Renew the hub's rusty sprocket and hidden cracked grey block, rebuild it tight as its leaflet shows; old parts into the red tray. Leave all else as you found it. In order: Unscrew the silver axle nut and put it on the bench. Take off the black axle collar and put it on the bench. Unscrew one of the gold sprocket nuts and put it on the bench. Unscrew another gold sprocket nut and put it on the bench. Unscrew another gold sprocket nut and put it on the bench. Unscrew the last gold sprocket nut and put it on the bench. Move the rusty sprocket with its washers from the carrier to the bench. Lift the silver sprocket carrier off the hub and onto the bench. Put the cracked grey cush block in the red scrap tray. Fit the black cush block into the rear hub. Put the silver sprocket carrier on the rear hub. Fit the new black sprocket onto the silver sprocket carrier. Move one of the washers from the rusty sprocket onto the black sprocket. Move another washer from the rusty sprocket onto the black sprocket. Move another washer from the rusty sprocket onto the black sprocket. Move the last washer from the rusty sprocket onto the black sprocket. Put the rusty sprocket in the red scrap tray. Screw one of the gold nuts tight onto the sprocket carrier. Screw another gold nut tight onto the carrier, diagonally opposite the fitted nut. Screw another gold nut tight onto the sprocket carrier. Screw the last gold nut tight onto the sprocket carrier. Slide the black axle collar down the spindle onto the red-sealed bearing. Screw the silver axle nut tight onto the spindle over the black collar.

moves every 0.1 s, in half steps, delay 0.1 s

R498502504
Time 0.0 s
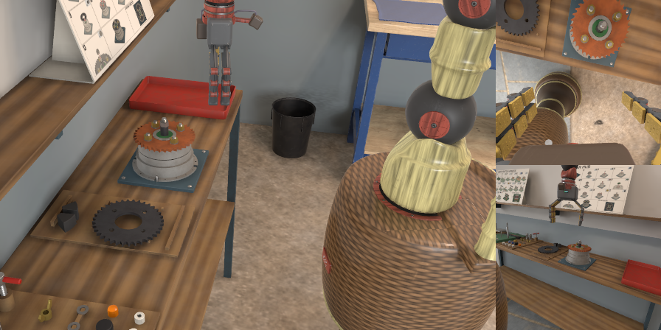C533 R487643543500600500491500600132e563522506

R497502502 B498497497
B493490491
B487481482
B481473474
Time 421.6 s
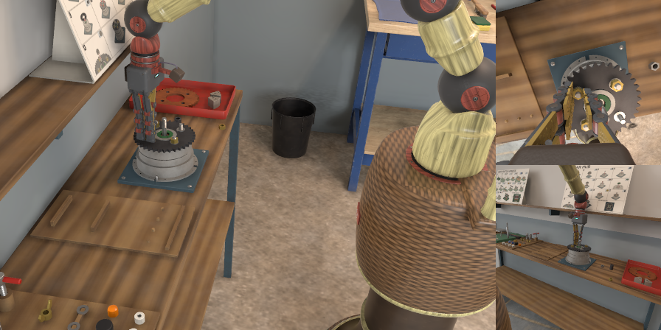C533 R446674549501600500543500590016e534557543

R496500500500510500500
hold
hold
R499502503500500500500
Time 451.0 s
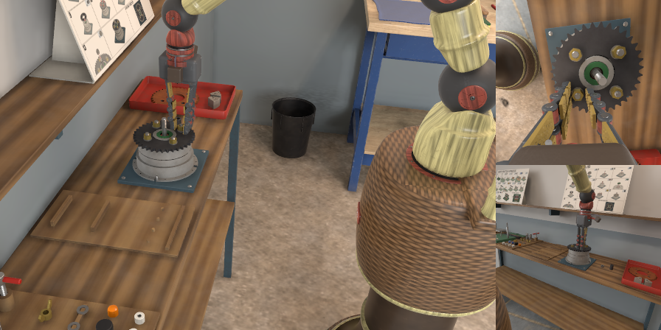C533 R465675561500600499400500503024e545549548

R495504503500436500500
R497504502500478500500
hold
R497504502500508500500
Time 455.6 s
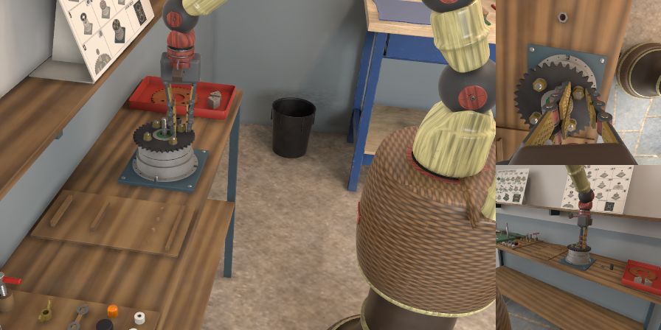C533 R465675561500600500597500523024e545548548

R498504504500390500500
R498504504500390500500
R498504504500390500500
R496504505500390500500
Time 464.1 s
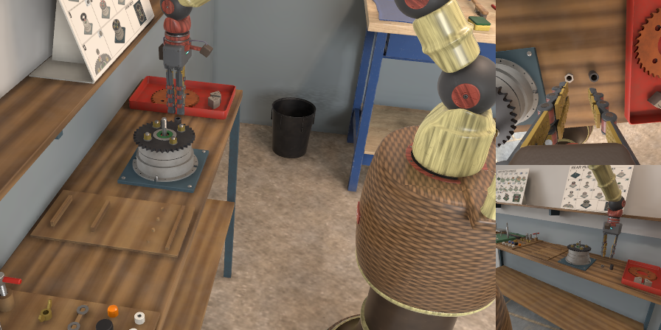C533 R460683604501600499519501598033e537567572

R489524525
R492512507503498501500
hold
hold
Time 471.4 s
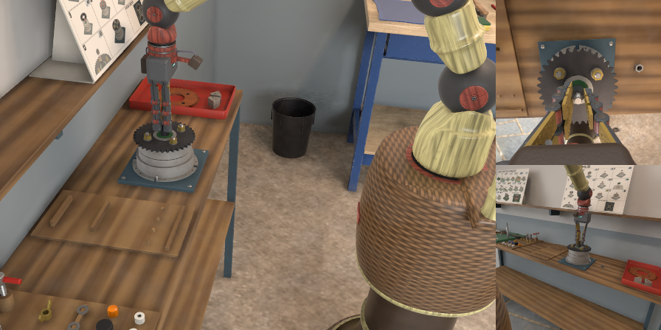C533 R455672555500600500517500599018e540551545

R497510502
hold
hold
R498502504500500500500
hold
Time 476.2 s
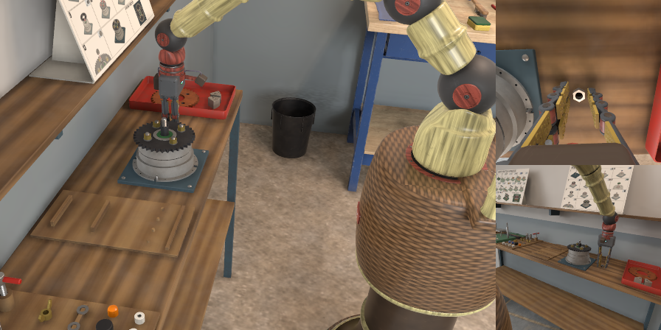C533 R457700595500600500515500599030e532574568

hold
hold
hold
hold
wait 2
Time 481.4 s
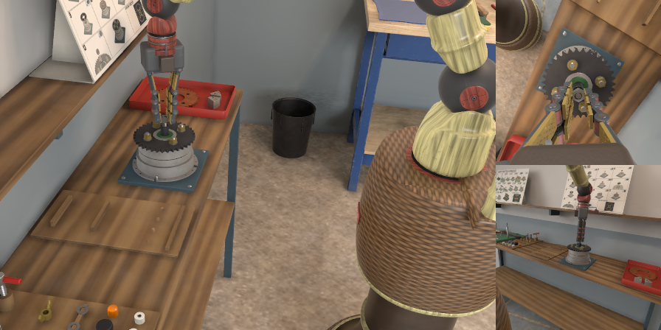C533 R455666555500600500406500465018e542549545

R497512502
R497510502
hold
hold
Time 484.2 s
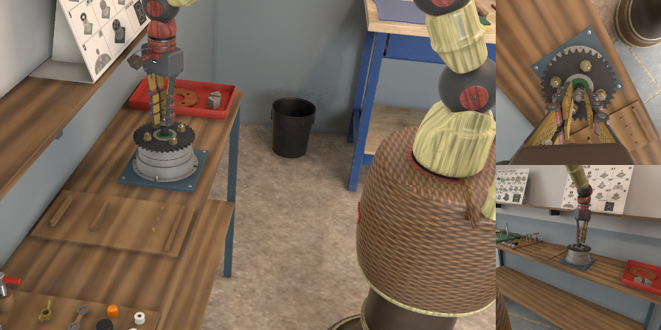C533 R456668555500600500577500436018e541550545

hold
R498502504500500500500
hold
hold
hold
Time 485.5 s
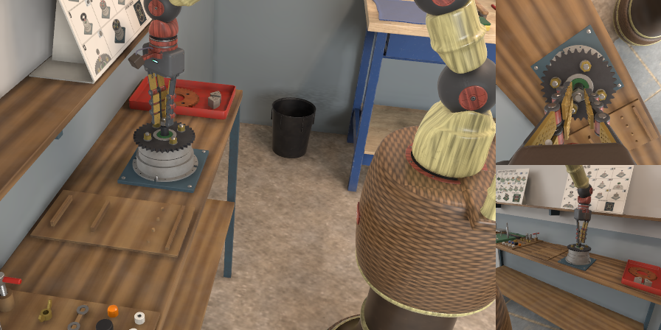C533 R456668556500600500577500436025e542549545

hold
R494506501499470498500
R496506500500426500500
R497504502500398500500
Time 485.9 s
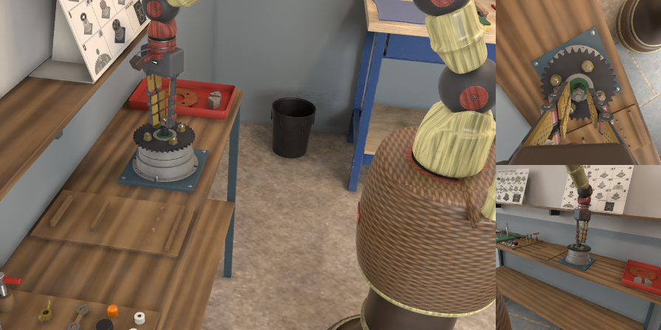C533 R455668555500600500591500458028e541550545

R498502501500390500500
R497504502500390500500
R497506502500390500500
R498506504499388498500
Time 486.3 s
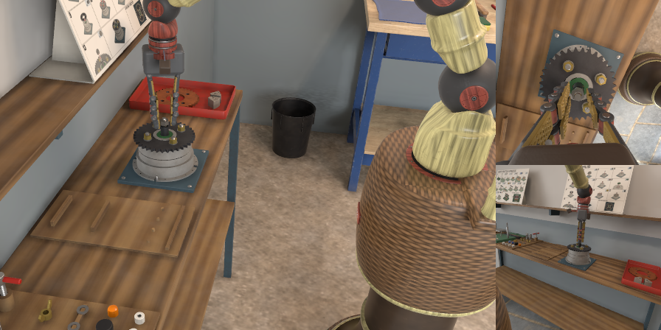C533 R456668555500600500587500549028e541550545

R498504504502388499500
R496504505500390500500
R497504502500390500500
R495504503500388500500
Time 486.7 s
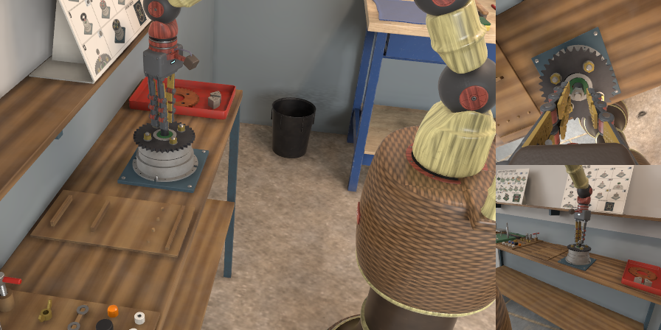C533 R456668555500600500532500595028e542549545

R495504503500388500500
R496504505502390499500
R496504505502390499500
R495504503499390498500
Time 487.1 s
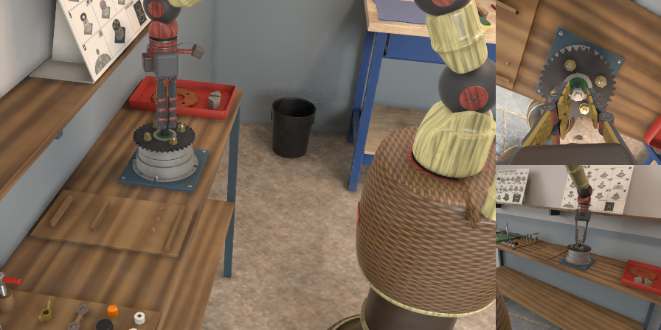C533 R456668556500600500451500587028e542549545

R495504503499390498500
R495504503500388500500
R495504503500388500500
R497504502500390500500
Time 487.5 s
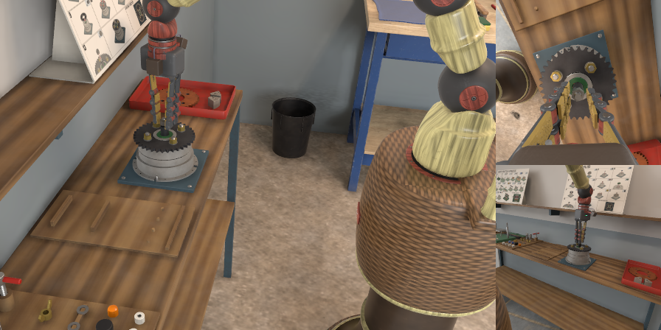C533 R455668556500600499402500522028e541550546

R494504501500390500485
R494506501500418500500
R497506502500462500500
hold
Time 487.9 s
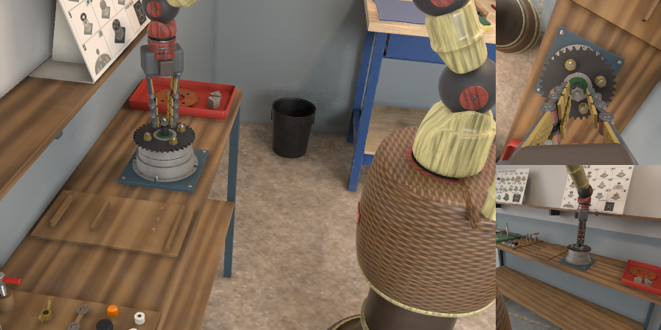C533 R455668556500600499407500465028e541550546

R497502502500502500500
R495502503500532500500
R495504503499574498500
R497504502499602498500
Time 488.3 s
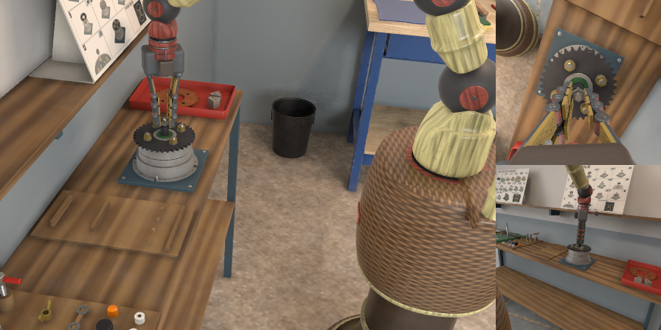C533 R455668556500600499400500490019e541550546

R497504502500610500493
R497504502500612500504
R497504502499612498500
R497504502499610498500
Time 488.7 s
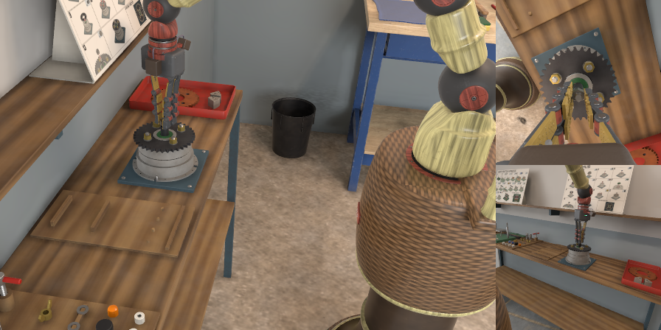C533 R456668555500600500426500567018e541550545

R497504502500610500500
R497504502500612500500
R497504502499612498500
R497504502499610498500
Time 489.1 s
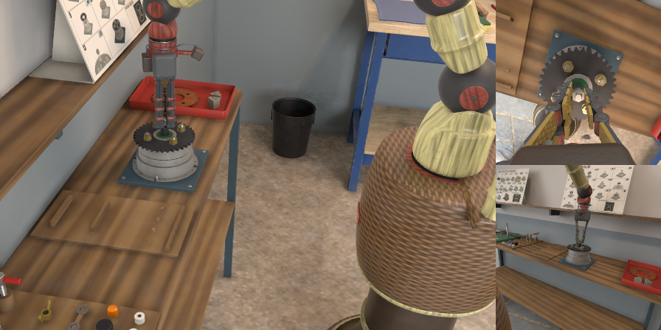C533 R456668555500600500500500600018e541550545

R497504502500610500500
R496504500500612500500
R496504500500612500500
R496504500500610500500
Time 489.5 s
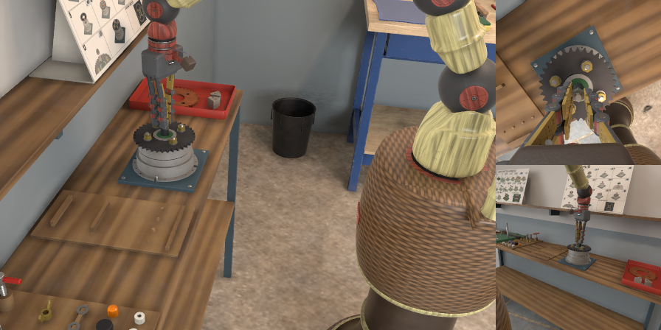C533 R456668555500600500581500559018e541550545

R496504500500610500500
R496504500500612500500
R496504500498612501500
R496504500500610500500
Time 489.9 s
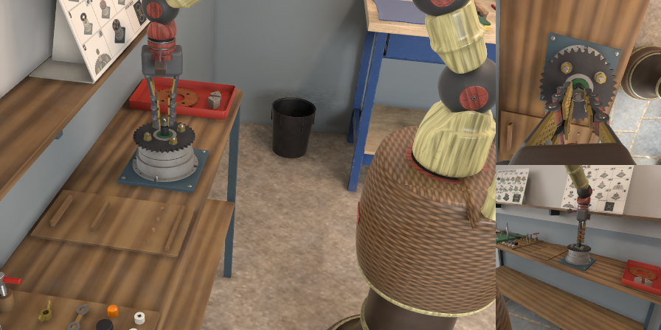C533 R455668555500600500599500489018e541550545

R494504501500610500500
R495504503500582500500
R497504502500538500500
hold
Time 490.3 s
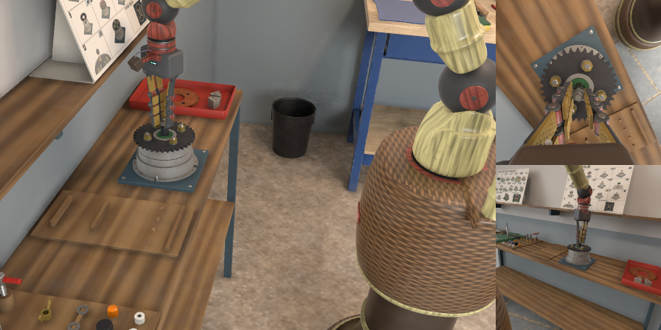C533 R455668555500600500577500437018e541550545

hold
R496504500498498501510
R496504500498498501509
R496504500499500498500
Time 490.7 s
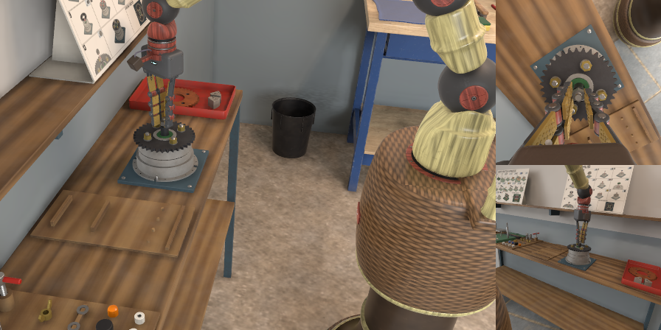C533 R455668555500600500577500437018e541550545

R496504500499494498500
R497504502500454500500
R498504504500412500500
R498504504500392500500
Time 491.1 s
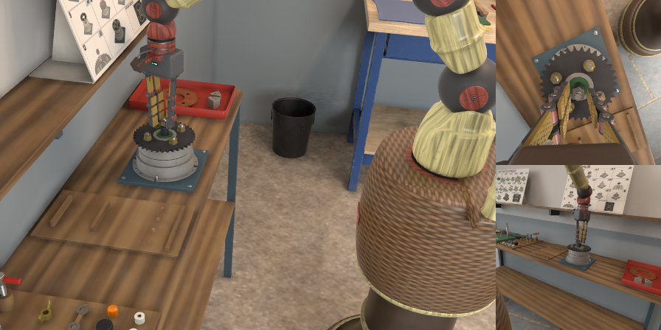C533 R455668555500600500594500466028e541550545

R498504504500388500500
R497504502499388498500
R497504502499390498500
R498504504500390500500
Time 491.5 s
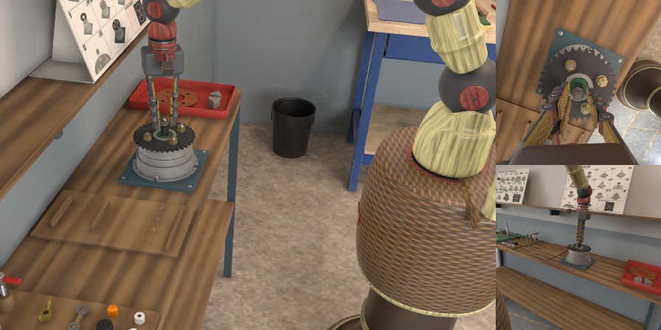C533 R456668555500600500583500556028e541550545

R498504504500390500500
R498504504500390500500
R495504503500388500500
R495504503500388500500
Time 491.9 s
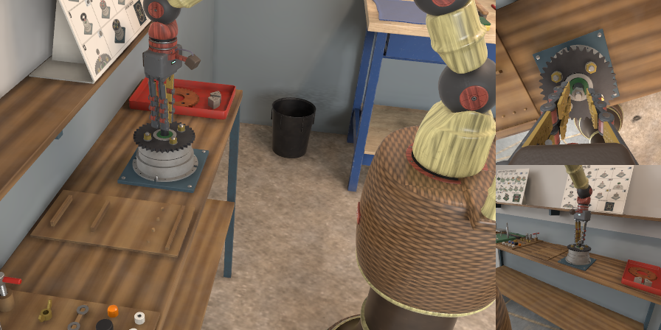C533 R456668555500600500524501597028e541550545

R496504505502390499500
R496504505502390499500
R495504503499390498500
R495504503499390498500
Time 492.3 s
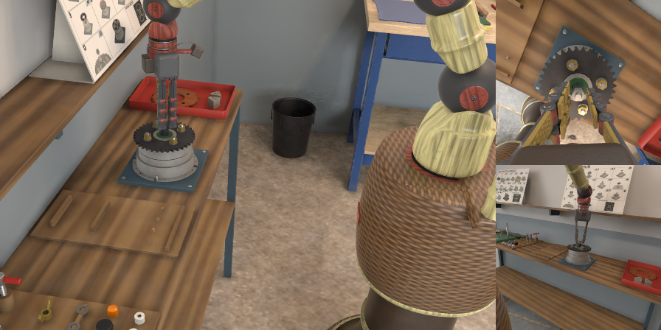C533 R456668555500600500444500583028e541550545

R495504503500388500500
R497504502500388500500
R497504502500390500500
R495504503500390500500
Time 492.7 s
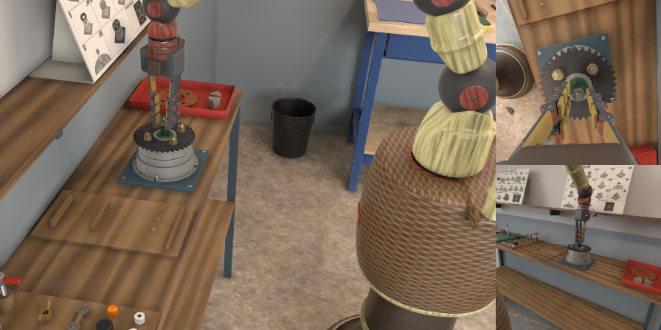C533 R455668555500600499400500504028e541550545

R495504503500396500485
R495504503500436500500
R497504502500478500500
R497504502
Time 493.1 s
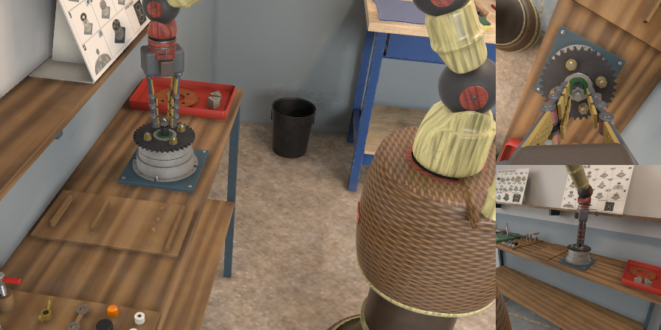C533 R455668556500600499406499465028e541550545

R497504502500508500500
R497504502499546498500
R497504502499588498500
R497504502500608500500
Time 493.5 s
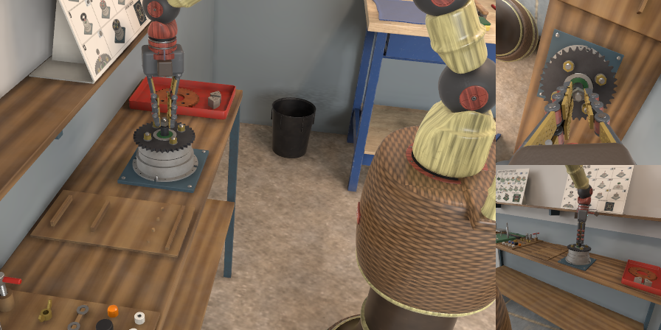C533 R455668555500600499400500498019e541550546

R497504502500612500500
R497504502499612498493
R497504502499610498504
R497504502499610498500
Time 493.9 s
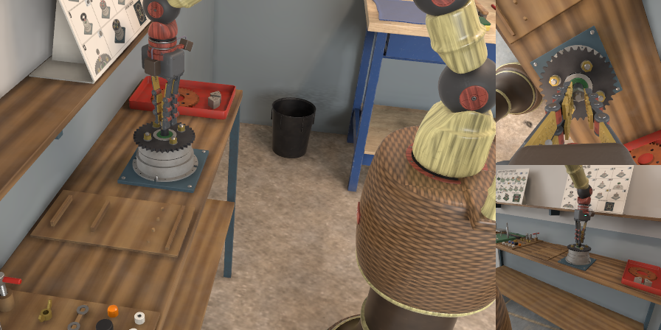C533 R456668555500600500432500573018e541550545

R497504502499612498500
R497504502500612500500
R498504501500610500500
R498504501497610499500
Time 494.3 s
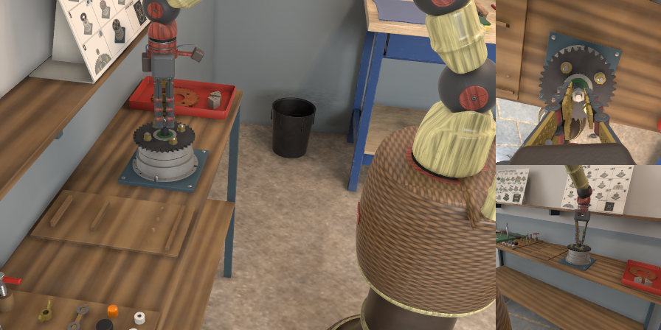C533 R456668555500600500508500600018e541550545

R497504502499612498500
R496504500500612500500
R496504500500610500500
R496504500500610500500
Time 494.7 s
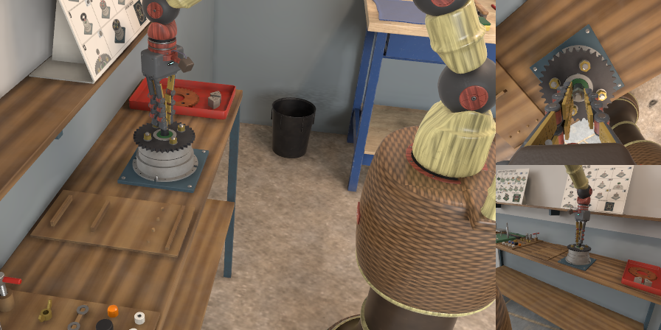C533 R456669555500600500580500560018e541550545

R496504500500612500500
R496504500500612500500
R496504500500610500500
R496504500498610501500
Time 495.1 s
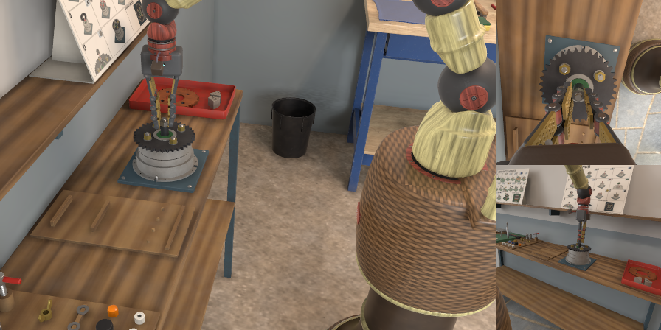C533 R455669555500600500598500481018e541550545

R496504500498604501500
R496504500500566500500
hold
hold
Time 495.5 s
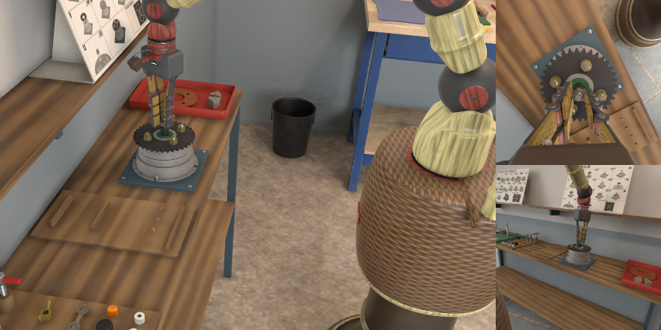C533 R455669555500600500577500436018e541550545

hold
R496504500499500498510
R496504500499500498509
hold
R496504500498490501500
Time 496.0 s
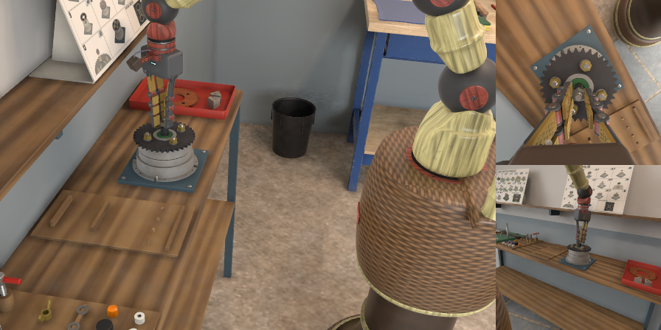C533 R455669555500600500577500436019e541550545

R497504502498452501500
R498504504500412500500
R498504504500392500500
R498504504499390498500
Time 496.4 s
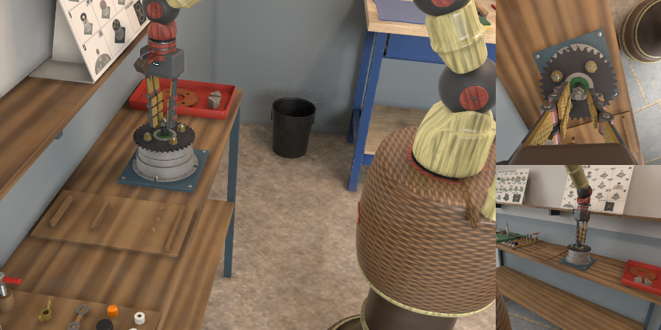C533 R455669555500600500597500476028e541550545

R498504504501390497500
R497504502502388499500
R497504502500388500500
R498504504500390500500
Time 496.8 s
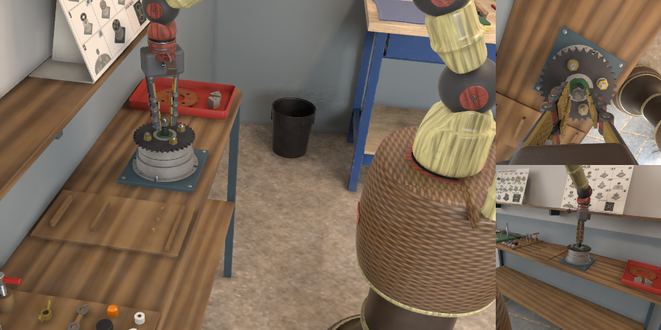C533 R456669555500600500583500556028e541550545

R496504505500390500500
R495504503499388498500
R495504503499388498500
R496506505500390500500
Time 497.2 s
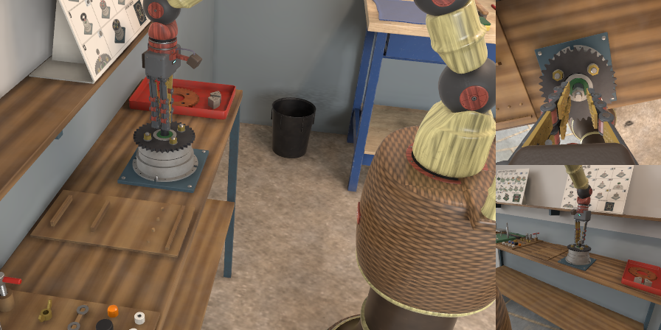C533 R456668555500600500513500599028e541550545

R498504504500390500500
R498504504500390500500
R495504503500390500500
R495504503500390500500
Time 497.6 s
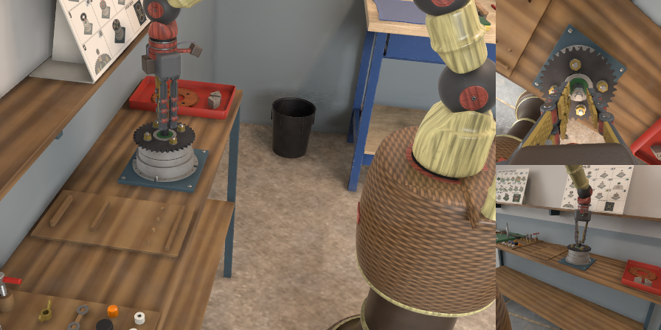C533 R456669555500600499436500577028e541550546

R495504503500388500500
R495504503502388499500
R495504503502390499500
R494504501500398500485
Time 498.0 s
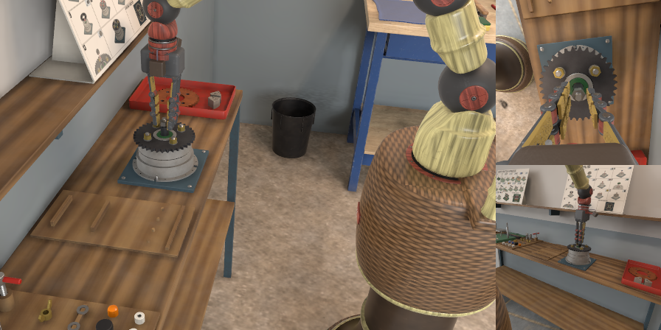C533 R455669556500600500400500503028e541550545

R497504502500436500500
R497504502500476500500
R497504502
R497504502499508498500
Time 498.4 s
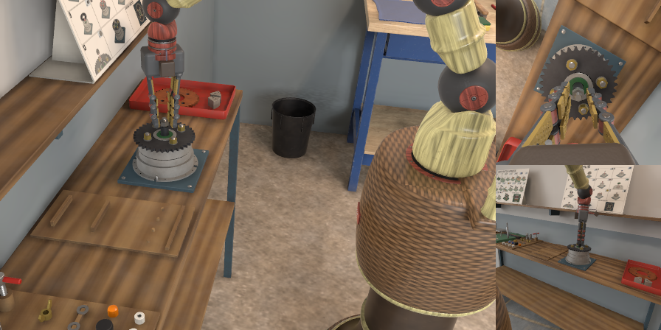C533 R455669555500600500407500464026e541550545

R497504502499548498500
R497504502500590500500
R497504502500608500500
R497504502499610498493
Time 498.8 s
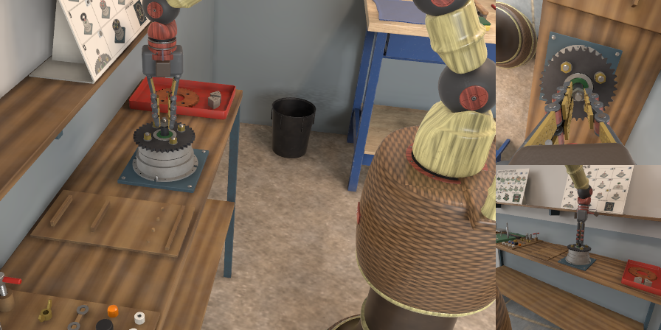C533 R455669555500600500400500509019e541550545

R497504502499612498504
R497504502500612500500
R497504502500610500500
R497504502500610500500
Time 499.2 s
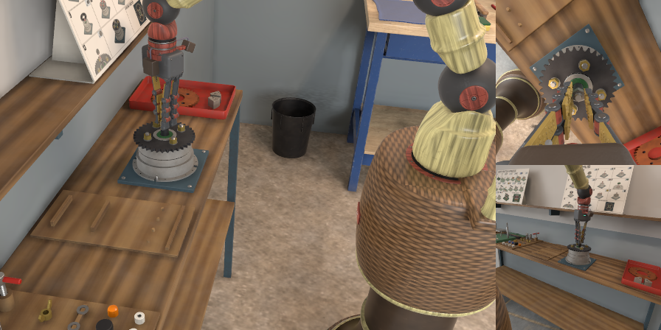C533 R456669555500600500448500586018e541550545

R498504501500612500500
R498504501498612501500
R498504501500610500500
R498504501499610498500
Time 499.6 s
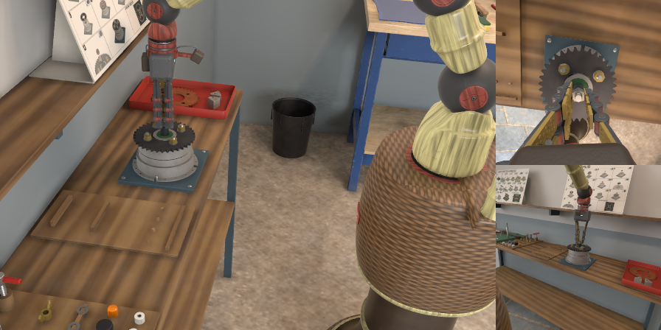C533 R456669555500600500519500598018e541550545

R496504500499612498500
R496504500500612500500
R496504500500610500500
R496504500499610498500
